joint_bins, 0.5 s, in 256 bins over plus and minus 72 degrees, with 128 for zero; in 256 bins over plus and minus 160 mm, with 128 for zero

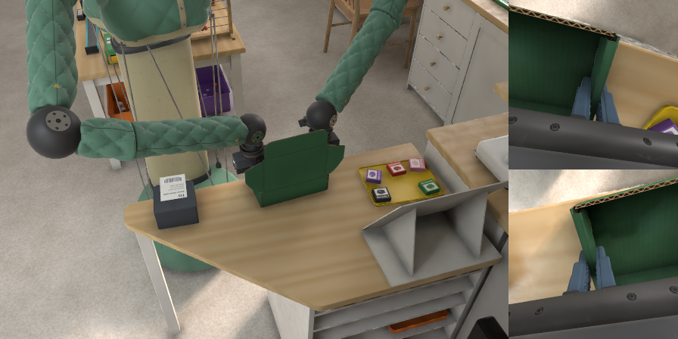R joints 66 18 -109 104 59 -71 102, 545 96 42, 0 1 -100, 13 99 1, 9. L joints 67 56 -111 112 59 -59 60, 573 304 32, 0 0 -100, 12 99 0, 9. Torso joints 817. Camera 1492 -291 1068, -67 28 -69, 42 91 -5

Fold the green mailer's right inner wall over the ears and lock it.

128 128 128 129 128 128 128 9 128 128 128 128 128 128 128 0 128
